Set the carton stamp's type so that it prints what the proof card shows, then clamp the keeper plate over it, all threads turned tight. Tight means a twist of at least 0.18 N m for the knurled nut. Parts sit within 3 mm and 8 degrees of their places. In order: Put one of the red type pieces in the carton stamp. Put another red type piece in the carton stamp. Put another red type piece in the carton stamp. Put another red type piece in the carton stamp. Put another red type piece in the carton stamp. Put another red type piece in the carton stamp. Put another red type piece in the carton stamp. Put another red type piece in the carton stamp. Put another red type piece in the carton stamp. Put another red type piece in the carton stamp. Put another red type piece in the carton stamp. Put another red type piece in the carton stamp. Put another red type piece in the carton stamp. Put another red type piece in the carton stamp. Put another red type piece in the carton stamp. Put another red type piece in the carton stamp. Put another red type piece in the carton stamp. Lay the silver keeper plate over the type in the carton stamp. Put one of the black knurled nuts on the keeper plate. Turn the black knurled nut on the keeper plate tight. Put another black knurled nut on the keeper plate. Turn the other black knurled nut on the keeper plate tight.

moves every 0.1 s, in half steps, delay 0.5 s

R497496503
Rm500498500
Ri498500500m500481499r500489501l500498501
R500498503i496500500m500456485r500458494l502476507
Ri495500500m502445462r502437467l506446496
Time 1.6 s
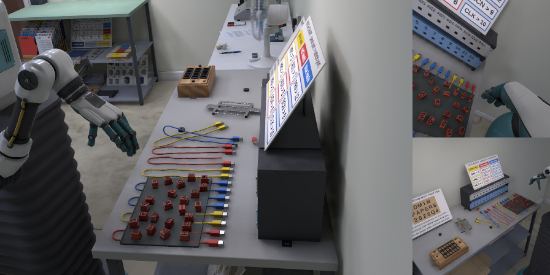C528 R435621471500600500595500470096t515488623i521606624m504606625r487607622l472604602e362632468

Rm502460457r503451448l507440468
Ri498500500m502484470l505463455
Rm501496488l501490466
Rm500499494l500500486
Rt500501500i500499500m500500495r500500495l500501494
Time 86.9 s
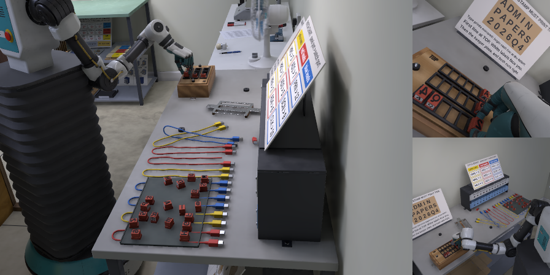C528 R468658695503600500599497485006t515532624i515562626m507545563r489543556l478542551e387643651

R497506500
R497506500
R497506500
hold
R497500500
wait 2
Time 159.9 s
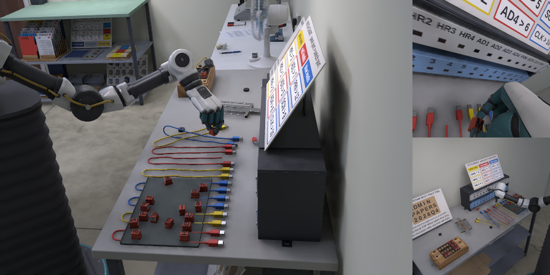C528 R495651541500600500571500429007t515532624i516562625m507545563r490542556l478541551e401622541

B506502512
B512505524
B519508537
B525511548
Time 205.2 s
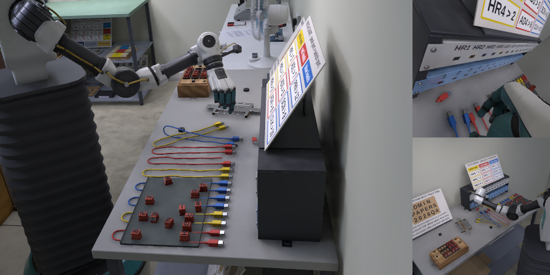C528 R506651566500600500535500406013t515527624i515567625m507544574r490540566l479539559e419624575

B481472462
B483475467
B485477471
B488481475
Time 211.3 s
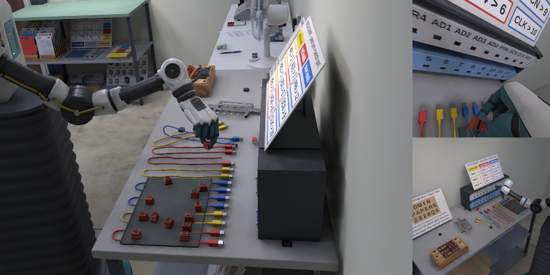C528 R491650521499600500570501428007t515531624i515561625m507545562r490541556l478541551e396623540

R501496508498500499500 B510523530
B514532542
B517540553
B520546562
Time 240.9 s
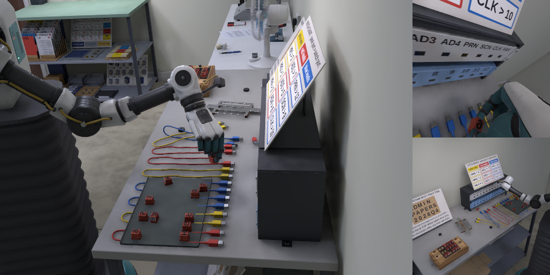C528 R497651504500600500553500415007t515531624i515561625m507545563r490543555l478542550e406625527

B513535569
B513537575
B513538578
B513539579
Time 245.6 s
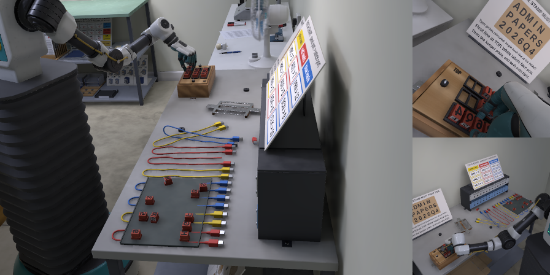C528 R471661711501600499599499484007t515531624i515561625m507545563r490543555l478542550e394626654

hold
Rt500501500i499502500
Rt500501500
R498482499i499502500
R498454499
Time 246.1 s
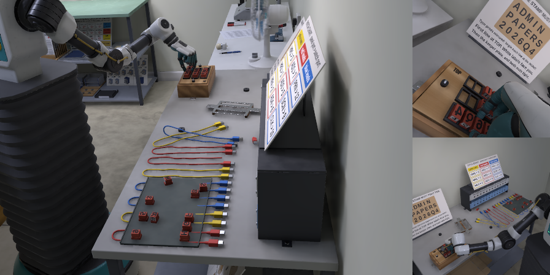C528 R471661711501600499599499484011t515528624i516563625m507545563r490543555l478542550e394626654

R499440492501494498500i500502500m500500502r500499501l500499501
R501450477500480500500t500499500r500499502l501497503
R505474454500462500500m500499507r500498506l500499504
R510488432500442500500m500499504r500499504l501498504
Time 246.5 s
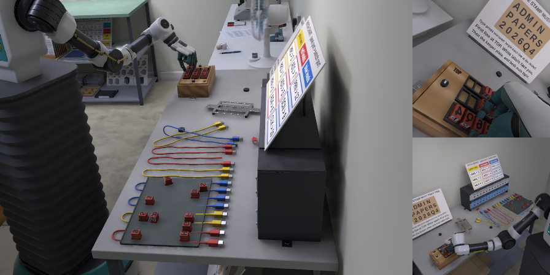C528 R471661711501600499599499484011t515528624i515564625m507545563r490543555l478542550e394626654

R513496417500428500500t500499500m500499507r500499507l501499505
R513496409500422500500m500500505r500499505
R513494409500420500500m500500505r500499504l500500503
R512494411500418500500
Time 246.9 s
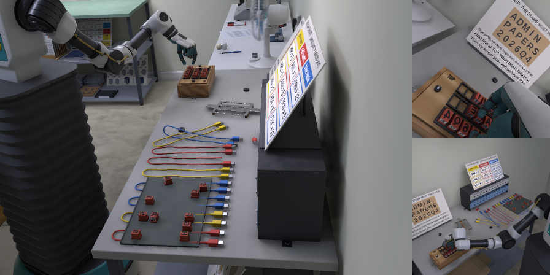C528 R471651708501600500600499493013t515528624i515567625m507545564r490542557l478540552e395626653

R511496415499420502500l500500501
R509496418500424503500
R507494430500436503500
R504494449500456503500
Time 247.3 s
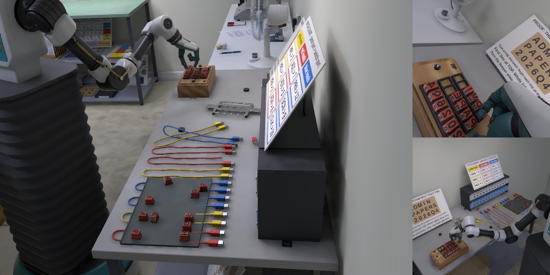C528 R474651691501600500591499541013t515527624i515567625m507543572r490540565l479539558e401637631

R503496471502476501500
R502496488502490501500
hold
hold
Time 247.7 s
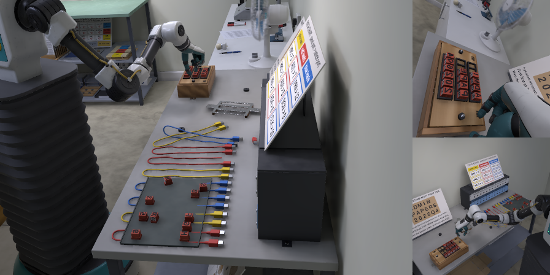C528 R477651672501600499552500586013t515527624i515567625m507543574r490540566l479539559e422626588

hold
hold
hold
B499499498
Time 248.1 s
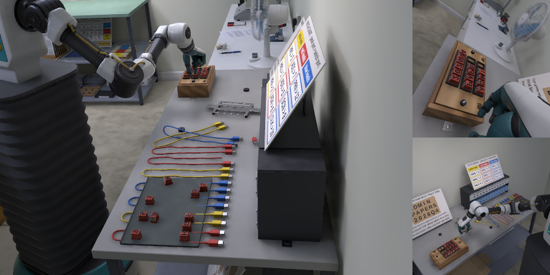C528 R477650669501600500542500591013t515527624i515567625m507543574r490540566l479539559e426619580

B498498491
B495495480
B492492468
B489490457
B486488447
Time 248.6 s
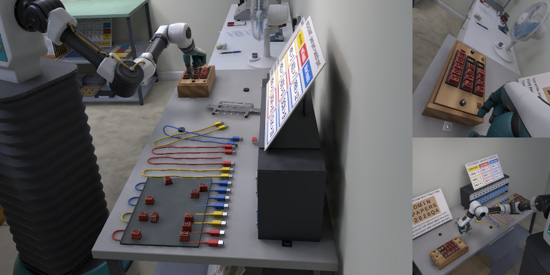C528 R477651669500600500542500591013t515527624i515567625m507543574r490540566l479539559e426619580

R496496499 B484486440
B482485432
B481484428
B480483424
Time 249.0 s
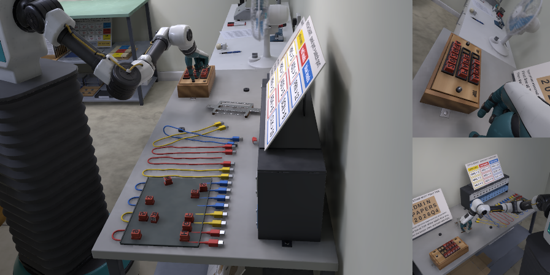C528 R480651658500600500547500588013t515527624i515567625m507543574r490540566l479539559e424619572

B480483422
B480483423
B480483424
B481484429
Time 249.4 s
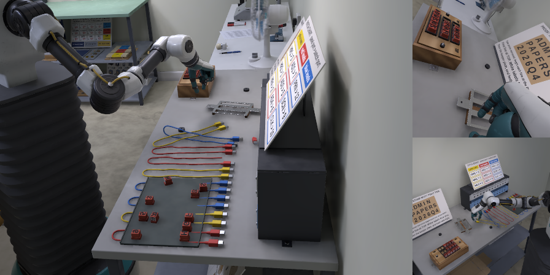C528 R485651620500600500562500578013t515527624i515567625m507543574r490540566l479539559e414619546

B483485435
B485486441
B487489451
B489491459
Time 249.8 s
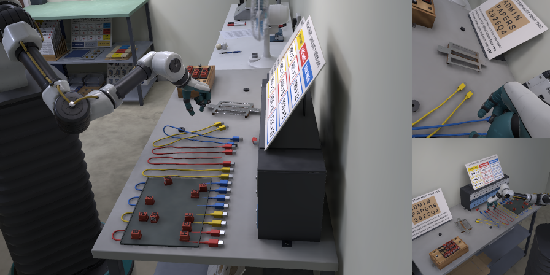C528 R480651565500600500580500559013t515527624i515567625m507543574r490540566l479539559e389620509

B493493470
B496496482
hold
hold
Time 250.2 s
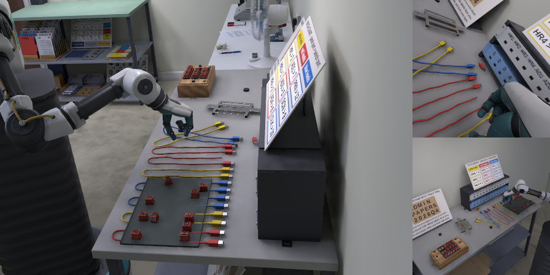C528 R468650530501600500589499545013t515527624i515567625m507543574r490540566l479539559e373620494

hold
hold
hold
hold
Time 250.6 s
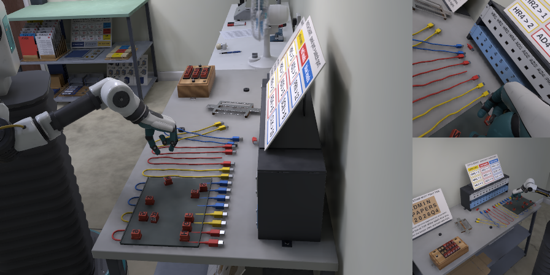C528 R459650512501600500593499536013t515527624i515567625m507543574r490540566l479539559e361620485

hold
hold
R499518502
R499542502
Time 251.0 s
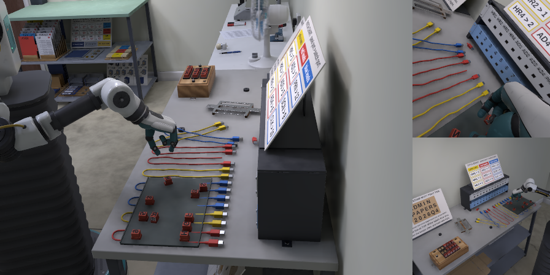C528 R460651513500600500593500536013t515527624i515567625m507543574r490540566l479539559e361620485

R497572500
R497588500500498500500
R497582500
R499560502
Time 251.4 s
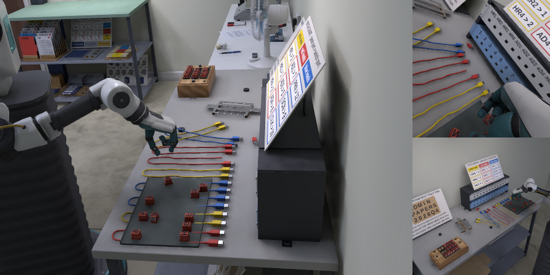C528 R460651513500600500593500536013t515527624i515567625m507543574r490540566l479539559e361620485

R499538502
R497524503
R497510503
R499502502
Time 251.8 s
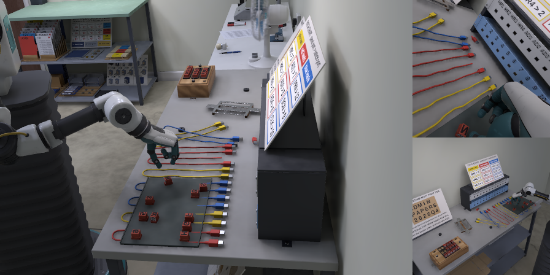C528 R460664512500600500593500536013t515527624i515567625m507543574r490540566l479539559e359626491

hold
hold
hold
Rt500503500i500496500
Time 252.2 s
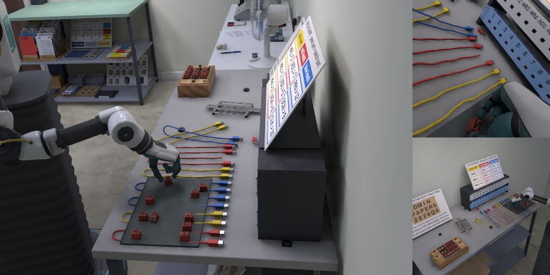C528 R460674512500600500593500537013t515527624i515567625m507543574r490540566l479539559e358631495

hold
Rt500503500i500496500
Rt500503500i501496500
Ri501495500
Rt500499500i500498499
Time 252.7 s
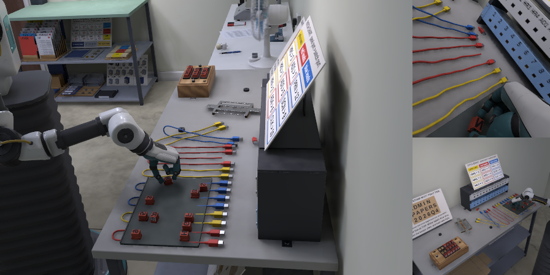C528 R460675512500600500593500537013t515527624i515567625m507543574r490540566l479539559e358631496

Rt500504499i500495498m500500499r500500499l500500499
Rt501508498i501493498m500500497r500500497l501500497
R499482502
R499456502t501508498i501493498m500500497r500500497l501501497
R501422508500504500500t501508498i501492498m500500497r500500497l501501498
